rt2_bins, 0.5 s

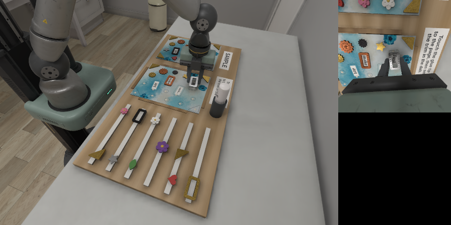R 506 178 48, 0 0 -100, 99 12 0, 29. Camera 592 -349 503, -21 59 -78, 94 34 1

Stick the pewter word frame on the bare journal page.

0 128 127 120 128 128 128 201
